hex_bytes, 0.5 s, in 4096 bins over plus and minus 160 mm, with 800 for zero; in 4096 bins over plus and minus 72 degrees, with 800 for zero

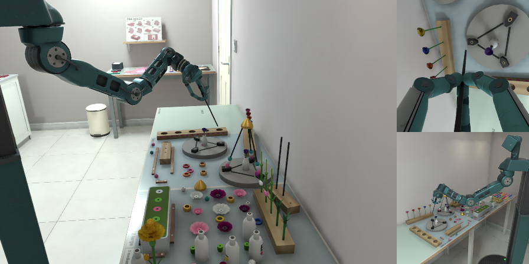R 14 357 1349, 45 89 3, -71 34 61, 0, tips 0 -9 152, 7 4 152, -7 4 152. Base. Camera 620, -1 36 93, 100 3 0

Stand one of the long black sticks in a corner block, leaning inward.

7C475ABC4816822880FFF800800800800800800800800800800800800
